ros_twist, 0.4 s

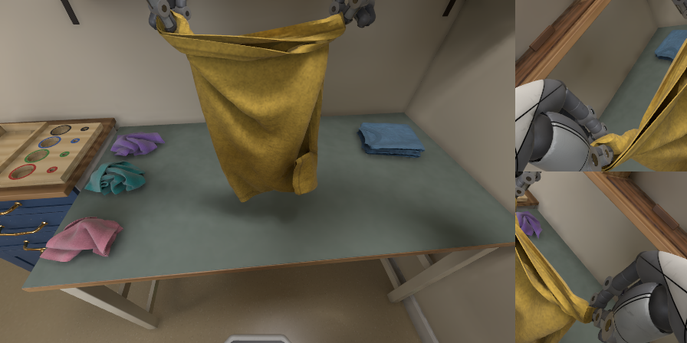R 472 -127 1284, 0 0 -100, 90 43 0, 0, tips 21 62 127, 29 66 137, 6 47 130, -11 52 131. L 475 119 1279, 0 0 -100, -91 42 0, 0, tips 19 -52 131, 24 -66 137, 5 -59 135, -12 -55 131. Base. Head 0 46. Camera 135 0 1347, 69 0 -72, 0 -100 0

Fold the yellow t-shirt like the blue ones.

right_twist: {linear: {x: 0.028, y: 0.042, z: 0.051}, angular: {x: 0.00, y: 0.00, z: 0.00}}
right_gripper: {position: 0.000}
right_thumb: {thumb_x: 0.000, thumb_y: 0.000, thumb_z: 0.000}
right_index: {index_x: 0.000, index_y: 0.000, index_z: 0.000}
right_middle: {middle_x: 0.000, middle_y: 0.000, middle_z: 0.000}
right_ring: {ring_x: 0.000, ring_y: 0.000, ring_z: 0.000}
left_twist: {linear: {x: 0.000, y: 0.026, z: -0.097}, angular: {x: 0.00, y: 0.01, z: 0.57}}
left_gripper: {position: 0.000}
left_thumb: {thumb_x: 0.000, thumb_y: 0.000, thumb_z: 0.000}
left_index: {index_x: 0.000, index_y: 0.000, index_z: 0.000}
left_middle: {middle_x: 0.000, middle_y: 0.000, middle_z: 0.000}
left_ring: {ring_x: 0.000, ring_y: 0.000, ring_z: 0.000}
cmd_vel: {linear: {x: 0.000, y: 0.000}, angular: {z: 0.000}}
head: {pan: 0.00, tilt: 0.00}
